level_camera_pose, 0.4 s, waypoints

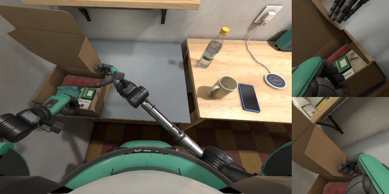R -213 380 294, -96 26 6, 6 0 100, 69, tips 15 4 125, 22 87 125, 4 89 125, -12 90 122, -27 92 108. L -322 477 190, 2 99 15, -16 15 -98, 0, tips 15 -37 124, 22 -49 124, 4 -50 123, -13 -50 122, -28 -51 109. Base. Head 0 55. Camera 545, 0 89 46, 100 0 0
R447595324404526506506500600069t500500500i500500500m500500500r500500500l500500500 L420619297502599515484515402000t500500500i500500500m500500500r500500500l500500500 B500500500 E500500

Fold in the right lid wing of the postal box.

R444595324404526506506500600069i500501500 L419621298502599514485515402000t504474489i498510495m500503499r501503499l502503499
